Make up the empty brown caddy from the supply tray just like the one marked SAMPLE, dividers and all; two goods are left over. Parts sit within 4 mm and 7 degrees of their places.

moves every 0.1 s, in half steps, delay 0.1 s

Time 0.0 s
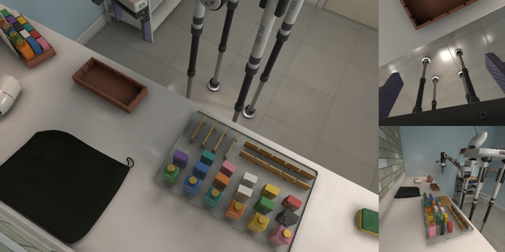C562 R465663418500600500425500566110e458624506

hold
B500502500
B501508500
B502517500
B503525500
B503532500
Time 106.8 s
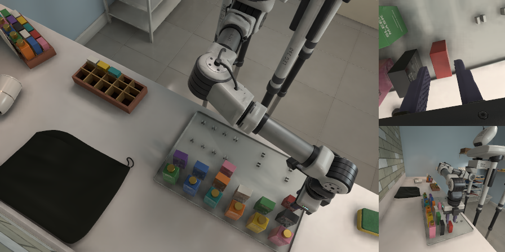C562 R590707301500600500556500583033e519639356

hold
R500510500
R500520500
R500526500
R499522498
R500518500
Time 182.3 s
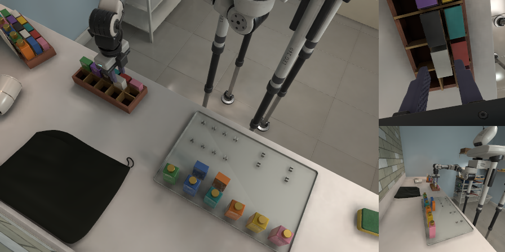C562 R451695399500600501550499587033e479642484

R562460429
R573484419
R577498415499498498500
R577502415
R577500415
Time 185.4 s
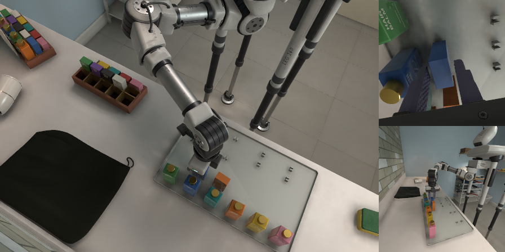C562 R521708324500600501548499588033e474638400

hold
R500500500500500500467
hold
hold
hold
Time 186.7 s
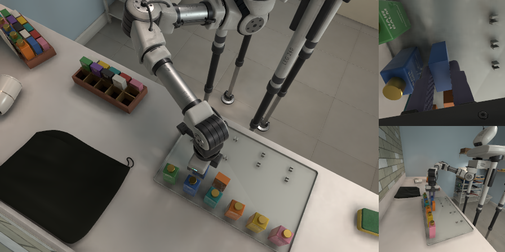C562 R520704324500600501548499588021e474637401

R458428549
R439446573
R426464588500502500500
R424470592
R424472592
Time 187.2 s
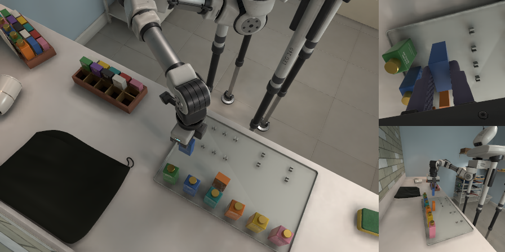C562 R507690340500600500548500587021e470630419

R423472590
R423474590502502499500
R423474590
R424474592
R424474592
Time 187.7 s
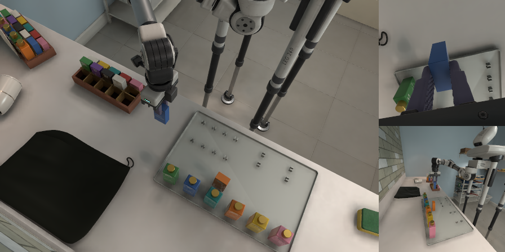C562 R487683362501600500549500587021e469630448

R424474592503502501500
R423474590
R425476589
R426484588
R440514572
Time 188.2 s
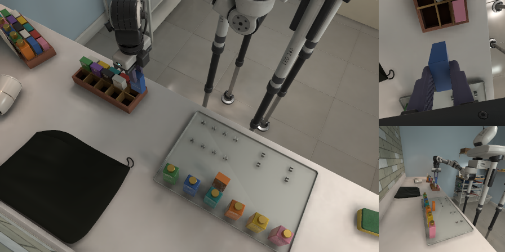C562 R468676385500600500550499587021e475633472

R457546552
R477556525
R491542509
R500520500
hold
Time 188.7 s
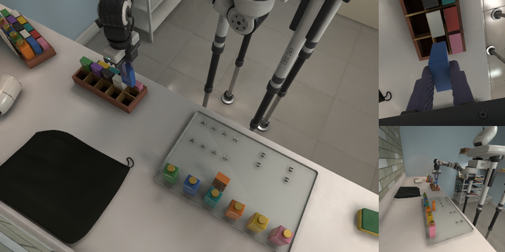C562 R460685394500600501550499587021e478639481

R500500500
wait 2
R500520500
R500540500
R500550500
R500548500
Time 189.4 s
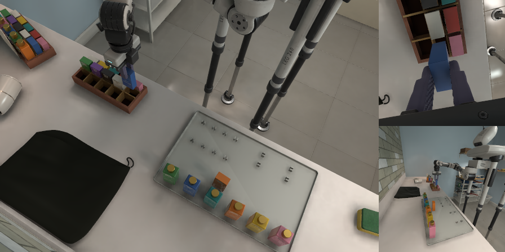C562 R460690394500600501550499587021e478641482

R500538500
R500530500
R500526500
R500530500
R500534500
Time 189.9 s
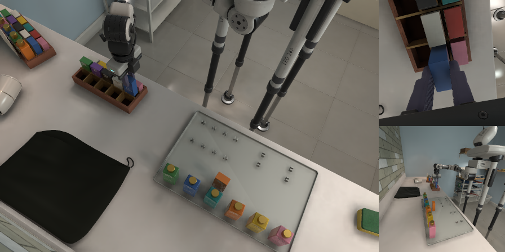C562 R460699394500600501550499587021e477646482

R500536500
R500530500
R500522500
R502512499
hold
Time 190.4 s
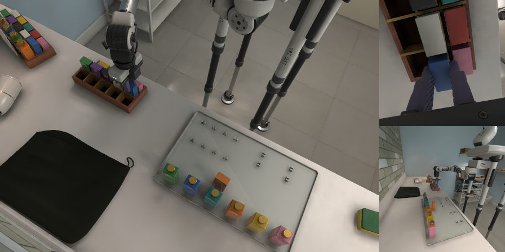C562 R460707394500600501550499587021e477650483

hold
hold
R500500500500500500512
hold
hold
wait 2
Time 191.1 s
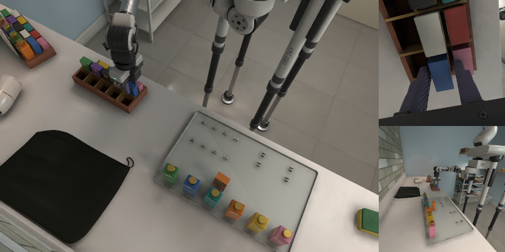C562 R460707394500600501550499587033e477650483

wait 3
R500486500
R500468500
R501438497
R507418492
R526418464
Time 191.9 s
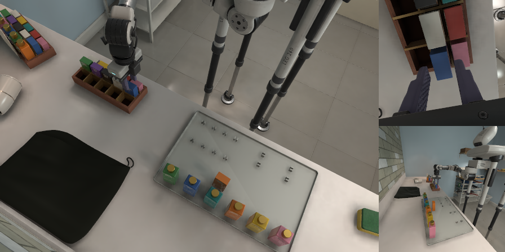C562 R461699394500600501550499587033e477647482

R547436435500502500500
R565464412
R572484404
R573494403
R572494401499502498500
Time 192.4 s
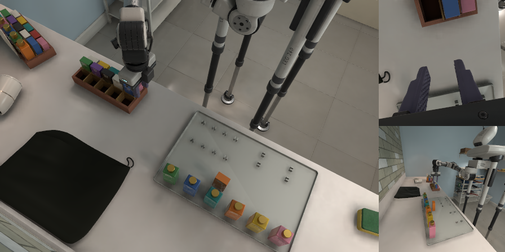C562 R474687375500600501551499586033e472637467

R572492401
R572492401
R572494401
R572494401498502501500
R573494403
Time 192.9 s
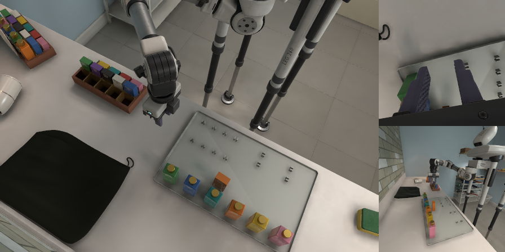C562 R493686351500600501552499586033e468632440

R573492403
R573494403
R572494401
R572494401500502500500
R573494403
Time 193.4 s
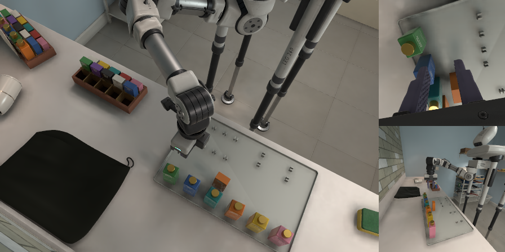C562 R512684326500600501552499585033e473629411

R573496403497502499500
R569506408
R552534428
R535560450
R515562476
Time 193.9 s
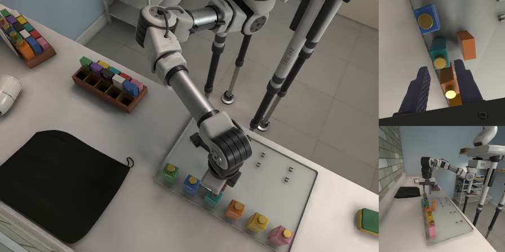C562 R528687305500600501554499584033e486631385

R505546493
R500522500
hold
hold
hold
R500510500500502500500
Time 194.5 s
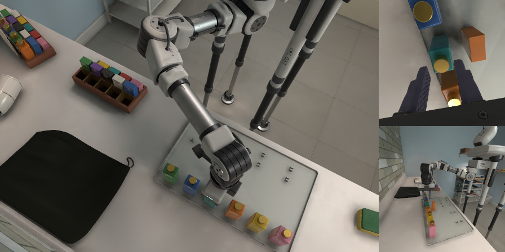C562 R530695303501600500554500584033e486635382

R500520500
R500528500
R499526498
R500522500
R500514500
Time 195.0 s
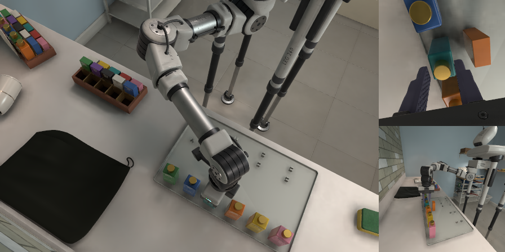C562 R529700302501600500554500584033e486637382

R500508500
R500502500
hold
R500500500500502500467
R500500500
hold
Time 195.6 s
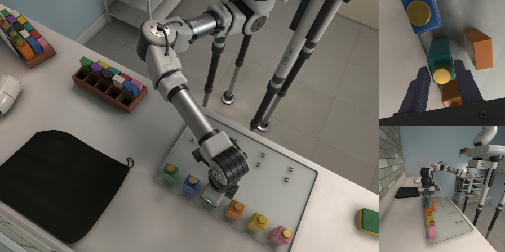C562 R530702303501600500555500584033e486638382

hold
hold
hold
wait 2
R500486500
R500470500
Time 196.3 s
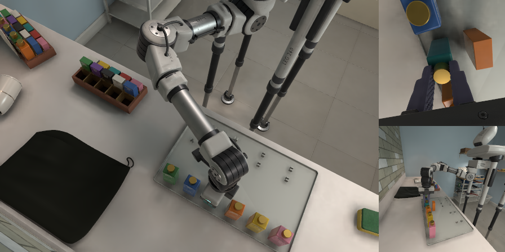C562 R530702303501600500555499583021e486638382

R500440500
R500416500
R498394501
R493390508
R470406529
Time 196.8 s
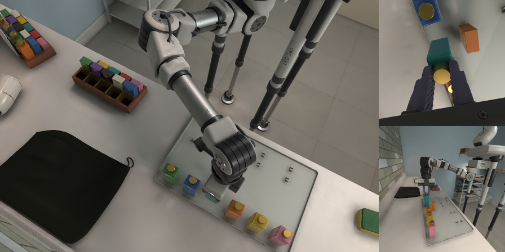C562 R529683303501600500555500584021e487631383

R445432551
R423462569500498500500
R419484578
R415496583
R415498583
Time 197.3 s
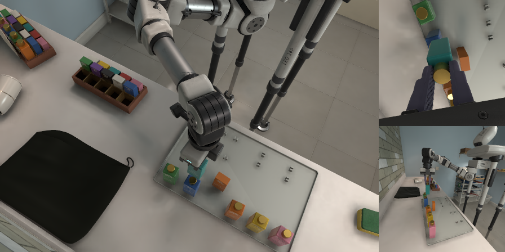C562 R514671318501600499554500584021e480624398

R414496581503498501500
R416496580
R416498580
R414496581
R415496583500498500500
